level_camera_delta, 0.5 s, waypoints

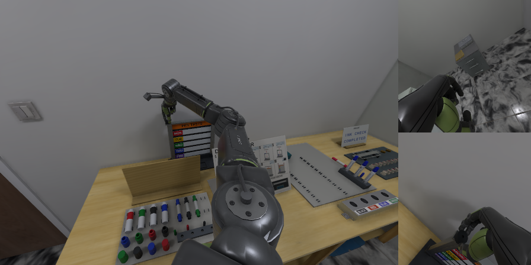R -171 352 701, 1 100 0, -40 0 91, 20, tips 10 30 124, 25 65 125, 5 64 125, -10 40 61, -21 40 55. L -683 326 -409, 3 100 1, 90 -4 43, 19, tips 17 -23 106, 17 -71 108, 6 -44 74, -10 -40 66, -21 -39 60. Base. Head -66 31. Camera 677, 0 52 85, 100 0 0

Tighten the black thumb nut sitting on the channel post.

R499500500501536500486t512520494i497491497m500491497r500501496l500501497 L500500500500500500501t500500500i500500500m500500499r500499499l500500500 B500500500 E501500
